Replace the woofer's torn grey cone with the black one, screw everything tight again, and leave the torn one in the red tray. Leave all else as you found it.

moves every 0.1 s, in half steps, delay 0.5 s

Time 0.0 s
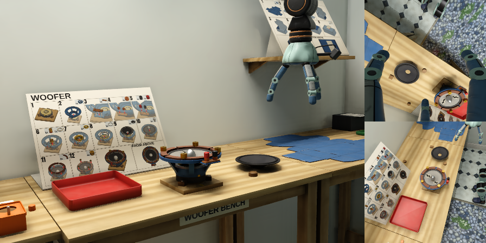C507 R579518507500600500419500442142t500418647i571541647m429541647e637403466

hold
B500501500
B502505500
B503510500
B505515500
B506520500
B507525500
B508528500
B510531500
B510533500
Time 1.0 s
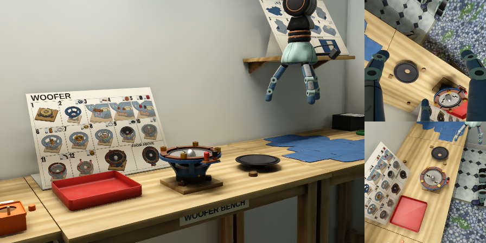C507 R578518506500600499419500442142t500418647i571541647m429541647e635403465

B511534500
B511535500
B511536500
B511537500
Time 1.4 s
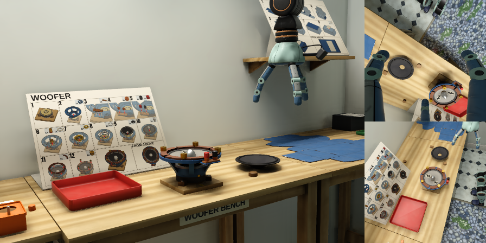C507 R567518503500600500419500442142t500418647i571541647m429541647e625403462

B511535500
B510533500
B509531501
B508528501
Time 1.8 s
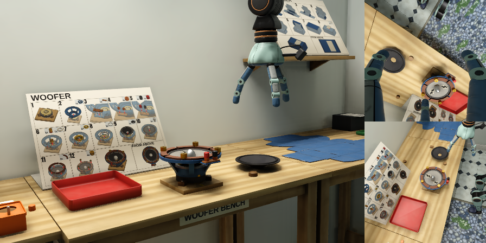C507 R552518498500600500419500442142t500418647i571541647m429541647e610403457

B508524500
B507520499
B505516500
B503511500
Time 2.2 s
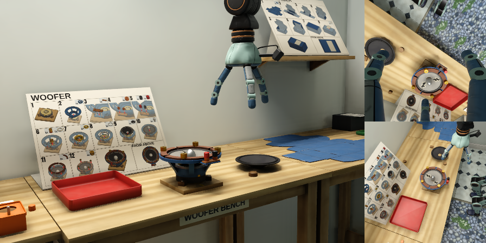C507 R536518493500600500419500442142t500418647i571541647m429541647e594403452

B501506500
hold
hold
hold
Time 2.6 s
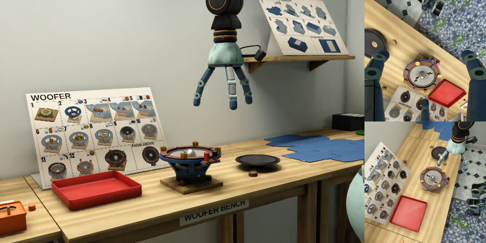C507 R525518489500600500419500442142t500418647i571541647m429541647e583403448

hold
hold
R500514507500546500500t500511500i491495500m509495500
R502526515500590500500t500512500i490494500m510494500
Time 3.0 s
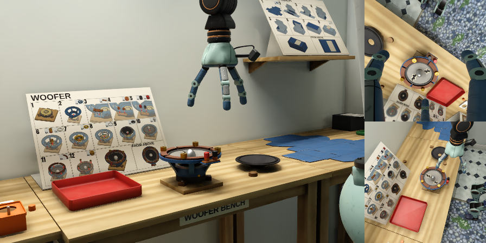C507 R522518488500600500419500442142t500418647i571541647m429541647e580403447

R503530520500604500500t500511500i490495500m509495500
R501530521501606502500t500507499i491495499m509495499
R502532518500608500500t500506500i491495500m509495500
R502530518500608500500t500505500i491494500m509495500
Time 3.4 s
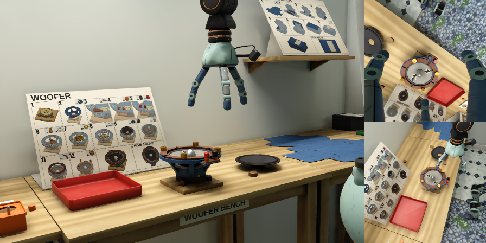C507 R522518488500600500419500442142t500418647i571541647m429541647e580403447

R502532518500608500500t500506500i490494500m510494500
R502530518501606502500t500507500i490494500m510494500
R502530518501606502500t500508500i490495500m510494500
R502530518500608500500t500508500i490494500m510494500
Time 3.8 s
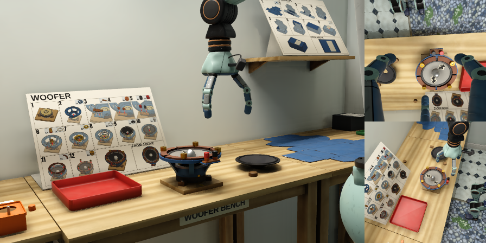C507 R523524492500600500401500513120t500432647i559534647m441534647e577405451

R502530518500606500500t500508500i490494500m510494500
R502528518500598500500t500508500i490494500m510494500
R500518512500562500500t500508500i489494500m511494500
Rt500511500i489494500m511494500
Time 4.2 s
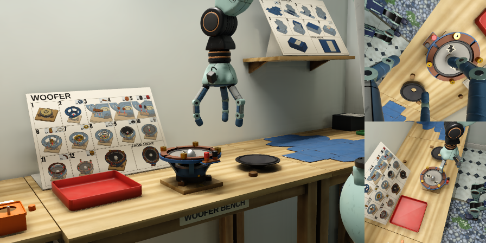C507 R523531496500600500441500581097t500439647i547527647m453527647e573408455

R500500500503504501500t500512500i489494500m511494500
Rt500512500i489494500m511494500
Rt500512500i495497500m505497500
Rt500513500i495497500m505497500
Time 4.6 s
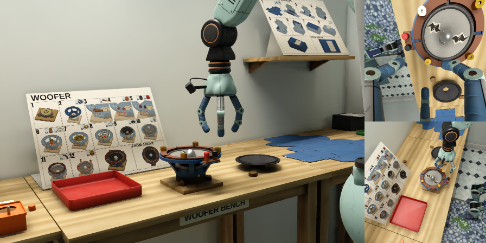C507 R523538500500600499517501599073t500449647i536520647m464521647e569412460

Rt500513500
Rt500506498i490494496m510494496
Rt500504500i499499500m501499500
hold
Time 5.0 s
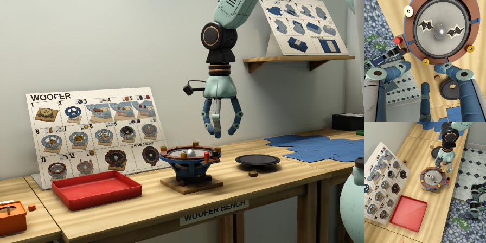C507 R523539500500600500526500596045t500462647i523514647m476514647e569412460

R500504500
R492528498t500501500i502501500m498501500
R485550498
R487550499
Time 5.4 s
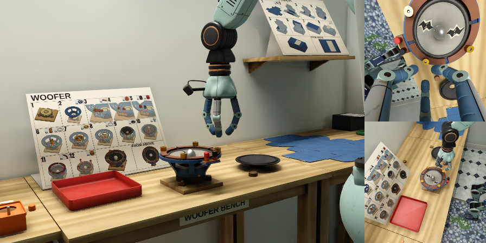C507 R523539500500600500526500596027t500477647i518510647m482510647e569412460

R494538499
R502520499
R502506499
hold
